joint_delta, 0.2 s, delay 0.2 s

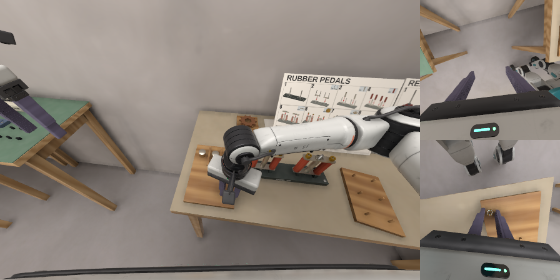R joints 81 27 -95 121 -102 86 121, 325 -65 26, 0 0 -100, 44 90 0, 30. L joints -35 114 42 91 109 -94 4, 434 453 229, 0 0 -100, -22 -98 0, 92. Torso joints 381. Base. Head -1 48. Camera 149 -1 498, 67 -1 -75, -2 -100 0

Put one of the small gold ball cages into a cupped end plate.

R500500500500500500500474
